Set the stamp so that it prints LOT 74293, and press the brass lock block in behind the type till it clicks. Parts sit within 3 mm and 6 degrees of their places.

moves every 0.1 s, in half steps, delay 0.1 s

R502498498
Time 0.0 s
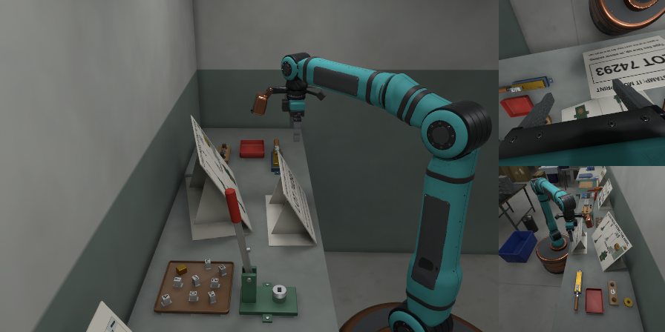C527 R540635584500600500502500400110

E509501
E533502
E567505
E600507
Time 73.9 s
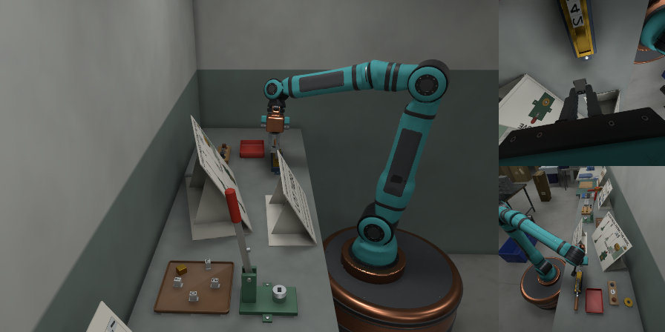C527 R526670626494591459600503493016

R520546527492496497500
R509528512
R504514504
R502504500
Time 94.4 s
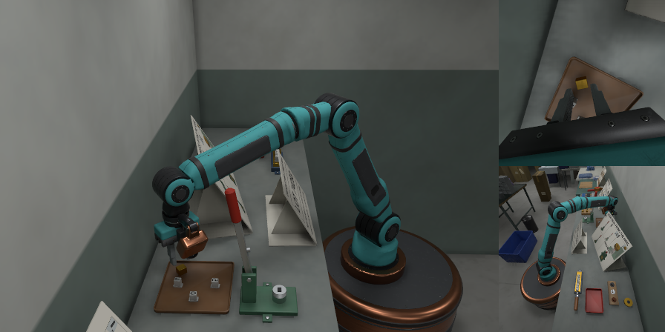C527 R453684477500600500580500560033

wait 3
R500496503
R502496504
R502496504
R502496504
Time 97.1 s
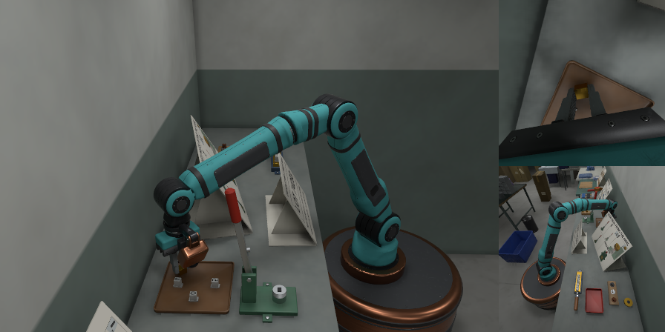C527 R453692477500600500580500560023

R502466501
R502456501
R502456501
R503464502
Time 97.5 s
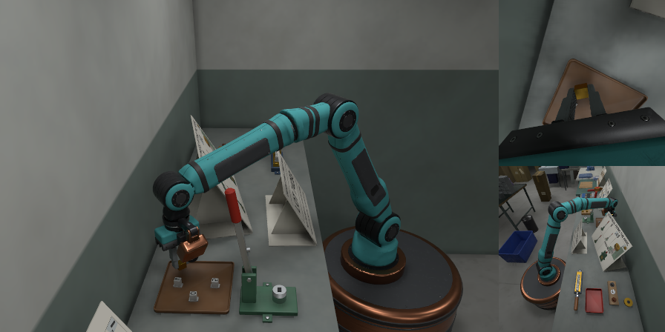C527 R453685477500600500580500560023

R502476501
hold
hold
hold
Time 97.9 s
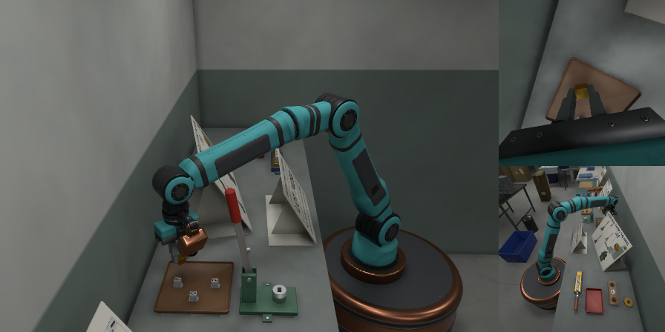C527 R453683477500600500580500560023

R503482502
R503464502
R508432506498498503500
R514406511496496509500
R531384522491496516500
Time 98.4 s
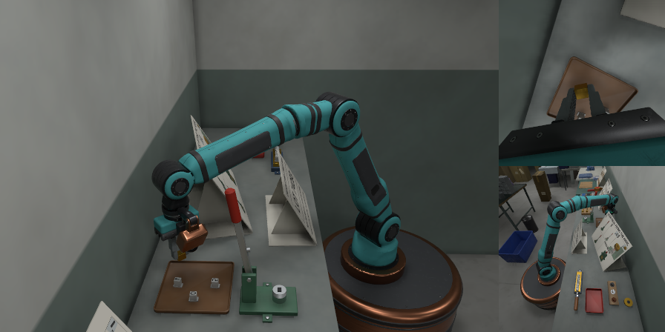C527 R453678477500600499579501561023

R545372533486496522500
R561376545485496526500
R571386559482496529500
R581404571483498530500
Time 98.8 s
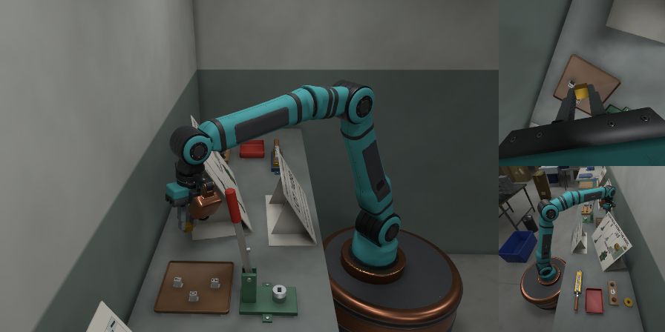C527 R462654484485598491576517562023

R586418584483498530500
R588436597485500527500
R586452609489502522500
R579468620494504516500
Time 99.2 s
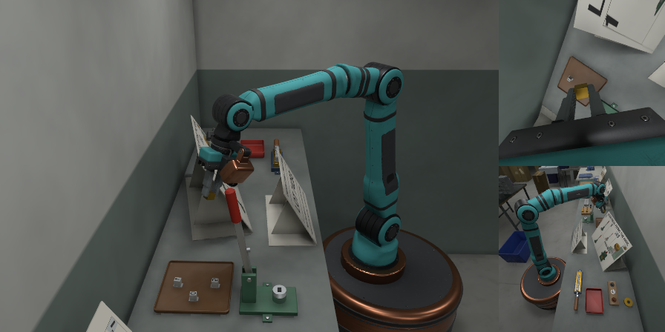C527 R478640499468593480571538560023

R574482629498506509500
R565498636502510504500
R559508641504514498500
R551518644506516499500
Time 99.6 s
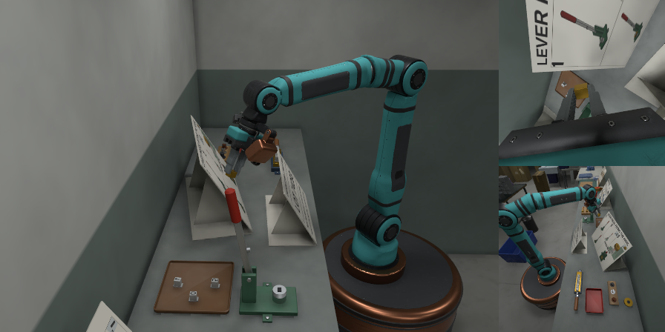C527 R491638523461590480571543556023

R547522645505516496500
R543526647506518499500
R541526647506520499500
R539526647506524499500
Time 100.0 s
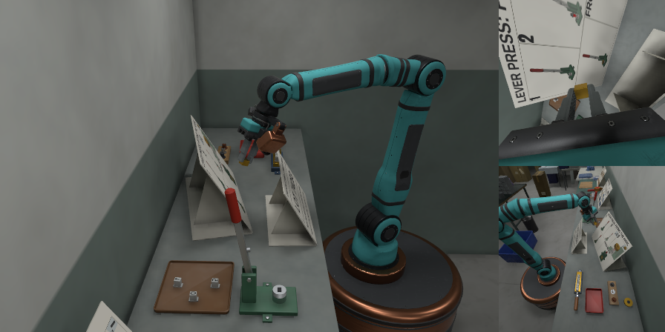C527 R499642549460591486577541550023

R538524647505524496500
R539524648506526494500
R542528647506526489500
R548534643506528483500
